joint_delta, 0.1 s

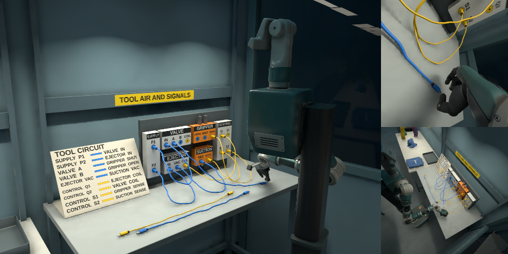R joints -31 19 24 115 -12 -65 25, 274 -488 32, -22 -37 -90, 80 -60 5, 14, tips 17 26 107, 17 68 108, 7 44 74, -10 40 66, -22 39 59. Torso joints 852. Base. Camera -340 1050 661, 58 -79 -21, -81 -59 1

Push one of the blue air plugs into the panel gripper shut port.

R504499494496486497500499t500500501i500501500m500500500r500500500l501500500 B500500500
